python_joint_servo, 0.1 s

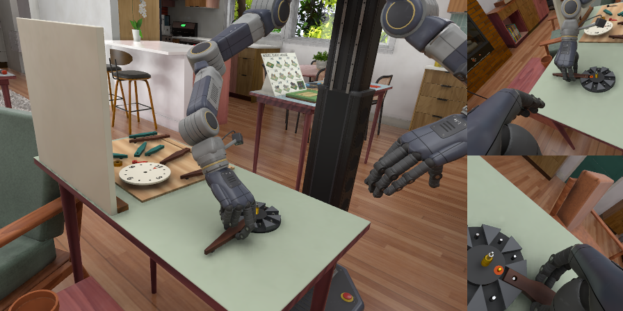R joints -3 60 -87 35 107 -48 -71, 530 93 798, 2 0 -100, -2 100 0, 25, tips 15 26 125, 25 65 125, 6 66 125, -10 43 56, -22 41 51. L joints 85 59 -72 85 93 -86 -41, 419 371 984, -16 -20 -97, -77 64 0, 96, tips 15 12 123, 21 -106 124, 4 -106 125, -13 -107 122, -28 -104 102. Torso joints 644. Base. Camera 1006 496 1217, -70 -62 -37, -68 73 6
right.servo_j([-0.044, 1.050, -1.513, 0.613, 1.860, -0.836, -1.241])
right.gripper.move(0.025)
right.move_thumb(0.015, 0.026, 0.125)
right.move_index(0.025, 0.065, 0.125)
right.move_middle(0.006, 0.066, 0.125)
right.move_ring(-0.010, 0.043, 0.056)
right.move_little(-0.022, 0.041, 0.051)
left.servo_j([1.482, 1.029, -1.248, 1.481, 1.619, -1.507, -0.714])
left.gripper.move(0.096)
left.move_thumb(0.015, 0.012, 0.123)
left.move_index(0.021, -0.106, 0.124)
left.move_middle(0.004, -0.106, 0.125)
left.move_ring(-0.013, -0.107, 0.122)
left.move_little(-0.028, -0.104, 0.102)
torso.move(0.644)
base.move(0.000, 0.000, 0.000)

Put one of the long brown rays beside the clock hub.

right.servo_j([-0.012, 1.081, -1.567, 0.672, 1.881, -0.828, -1.200])
right.gripper.move(0.030)
right.move_thumb(0.015, 0.022, 0.125)
right.move_index(0.025, 0.068, 0.125)
right.move_middle(0.006, 0.069, 0.125)
right.move_little(-0.021, 0.041, 0.052)
